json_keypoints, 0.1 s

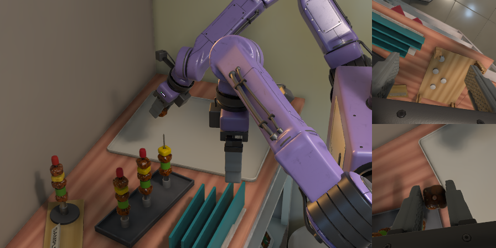R 563 -305 206, 46 -29 -84, -54 -84 0, 34. L 342 165 402, 0 0 -100, 0 100 0, 94. Base. Camera 313 1070 1089, 11 -82 -56, -99 -11 -3
{"right": {"points": [506.9, -269.9, 305.8, 576.9, -282.5, 205.5, 548.2, -327.7, 205.5]}, "left": {"points": [342.0, 164.6, 522.2, 341.8, 221.7, 402.2, 342.0, 107.7, 402.1]}, "base": [0.0, 0.0, 0.000]}

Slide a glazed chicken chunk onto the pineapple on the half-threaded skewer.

{"right": {"points": [490.9, -208.5, 319.2, 560.0, -217.8, 218.3, 536.1, -262.0, 218.5]}, "left": {"points": [341.9, 164.5, 522.3, 341.8, 221.5, 402.3, 341.9, 107.5, 402.3]}}
